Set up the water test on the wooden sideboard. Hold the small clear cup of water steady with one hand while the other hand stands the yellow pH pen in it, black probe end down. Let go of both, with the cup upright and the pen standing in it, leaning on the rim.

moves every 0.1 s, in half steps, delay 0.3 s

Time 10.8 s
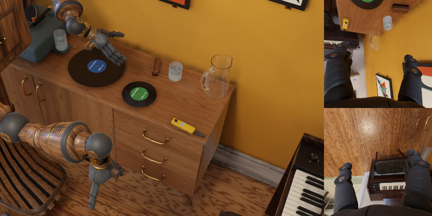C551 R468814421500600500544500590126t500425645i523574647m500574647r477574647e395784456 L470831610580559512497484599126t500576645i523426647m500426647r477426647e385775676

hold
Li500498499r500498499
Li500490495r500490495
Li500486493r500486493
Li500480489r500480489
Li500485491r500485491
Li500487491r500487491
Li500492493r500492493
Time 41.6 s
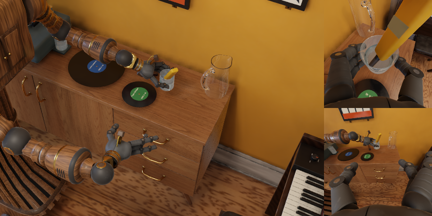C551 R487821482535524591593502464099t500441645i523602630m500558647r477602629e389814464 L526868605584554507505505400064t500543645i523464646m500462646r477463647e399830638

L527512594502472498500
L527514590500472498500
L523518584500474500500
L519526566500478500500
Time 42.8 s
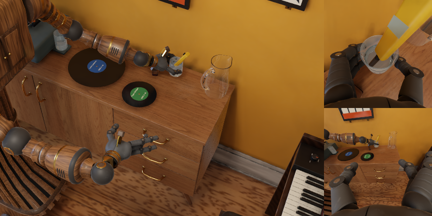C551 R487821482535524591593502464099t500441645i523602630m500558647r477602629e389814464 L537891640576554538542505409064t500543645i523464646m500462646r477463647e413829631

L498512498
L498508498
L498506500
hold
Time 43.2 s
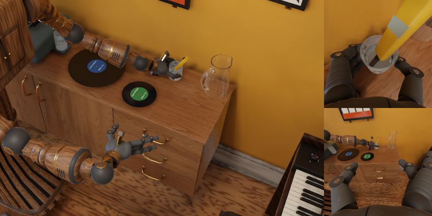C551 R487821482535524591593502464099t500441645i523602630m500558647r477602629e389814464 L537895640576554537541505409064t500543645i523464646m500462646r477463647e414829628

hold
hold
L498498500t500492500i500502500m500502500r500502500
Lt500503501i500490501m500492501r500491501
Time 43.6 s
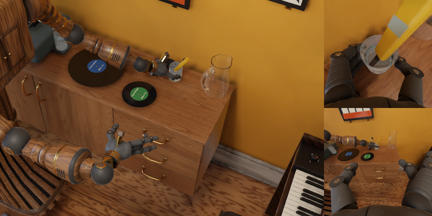C551 R487821482535524591593502464099t500441645i523602630m500558647r477602629e389814464 L536896640576554537541505409064t500543645i523464646m500462646r477463647e415830627

L496496498t500501500i500493500m500495500r500494500
L492494496t500510500i500485500m500488500r500487500
L486492494t500516499i500484499m500485499r500484499
L476482490t500514500m500487500
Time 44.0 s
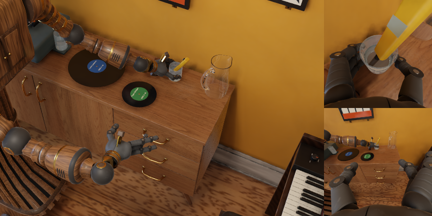C551 R487821482535524591593502464099t500441645i523602630m500558647r477602629e389814464 L536896640576554537541505409071t500545645i523457647m500457647r477457647e414830628

L466470484t500503500i500499500m500498500r500499500
L460462481t500506500i500494500m500495500r500495500
L458456479m500495500
L458446479
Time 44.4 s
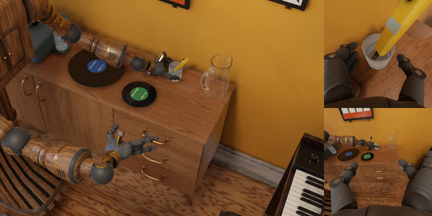C551 R487821482535524591593502464099t500441645i523602630m500558647r477602629e389814464 L531892638576554538541505409096t500557645i523444647m500444647r477444647e408830632

L460438479
L464440481t500502500
L470446484
L478462488
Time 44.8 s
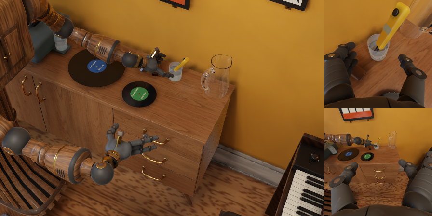C551 R487821482535523591593502464099t500441645i523602630m500558647r477602629e389814464 L522880633576554537541505409104t500561645i523440647m500440647r477440647e400829641

L488476492
L494490496
hold
hold
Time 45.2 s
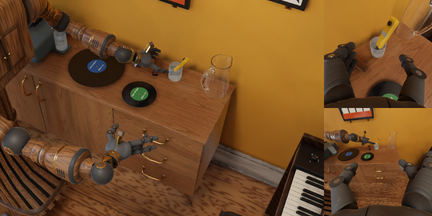C551 R487821482535524591593501464099t500441645i523602630m500558647r477602629e389814464 L516871630576554537541505409106t500563645i523439647m500439647r477440647e397826646

hold
hold
hold
hold
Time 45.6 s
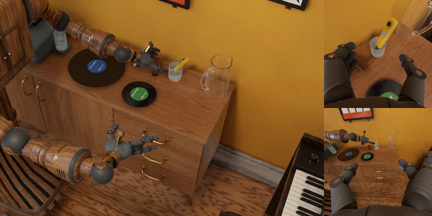C551 R487821482535524591593502464099t500441645i523602630m500558647r477602629e389814464 L516871630576554537541505409106t500563645i523439647m500439647r477440647e396826646

hold
hold
hold
hold
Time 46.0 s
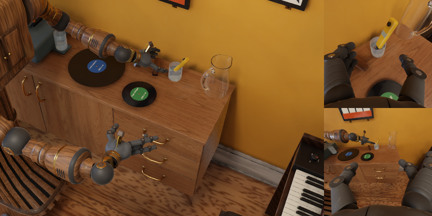C551 R487821482535524591593502464099t500441645i523602630m500558647r477602629e389814464 L516871630576554537541505409106t500563645i523439647m500439647r477440647e396826646

hold
hold
hold
hold
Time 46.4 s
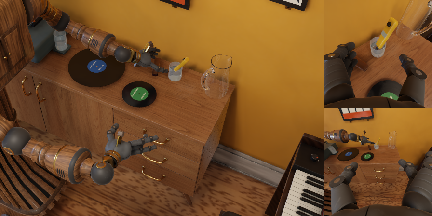C551 R487821482535524591593502464099t500441645i523602630m500558647r477602629e389814464 L516871630576554537541505409106t500563645i523439647m500439647r477440647e396826646

hold
hold
hold
hold
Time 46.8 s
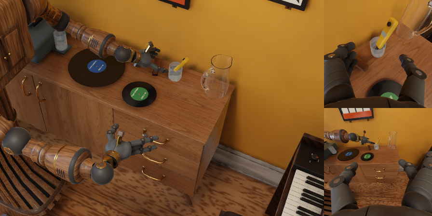C551 R487821482535524591593502464099t500441645i523602630m500558647r477602629e389814464 L516871630576554537541505409106t500563645i523439647m500439647r477440647e396826646

done
